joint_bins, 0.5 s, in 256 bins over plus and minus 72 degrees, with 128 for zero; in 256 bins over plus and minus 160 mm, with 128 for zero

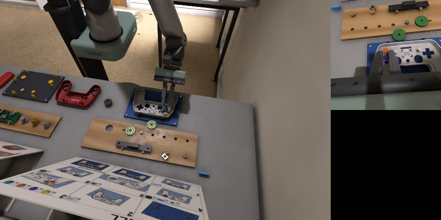R joints 38 35 15 124 -97 50 -31, 410 -346 58, -1 -74 -67, -100 1 0, 11. Torso joints 443. Base. Camera 489 -742 615, -11 54 -83, 98 20 0

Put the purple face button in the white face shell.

127 130 127 128 126 128 131 14 128 128 128 128
